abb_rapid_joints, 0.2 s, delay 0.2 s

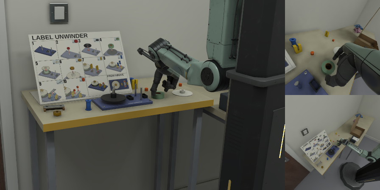R joints 6 -8 107 -32 -75 81, 510 -142 883, 29 5 -96, 17 -99 0, 44, tips 19 13 145, 20 100 147, 8 52 89, -14 49 79. Torso joints 771. Base. Camera -688 893 1372, 75 -59 -31, -61 -79 4
MoveAbsJ [6.3,-7.7,107.3,-32.1,-74.9,81.2], vmax, fine, tool0;
g_MoveTo 43.8;
Set_thumb [18.8,13.0,145.3];
Set_index [19.6,99.7,146.6];
Set_middle [8.2,52.2,89.3];
Set_ring [-13.6,48.8,79.3];
Set_torso [771.5];
Set_base [0.0,0.0,0.0];

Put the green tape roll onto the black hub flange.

MoveAbsJ [5.8,-6.1,103.3,-32.6,-73.0,83.0], vmax, fine, tool0;
Set_thumb [18.7,13.1,145.5];
Set_index [19.7,99.5,146.9];
Set_middle [8.2,52.5,88.9];
Set_ring [-13.5,48.8,79.4];
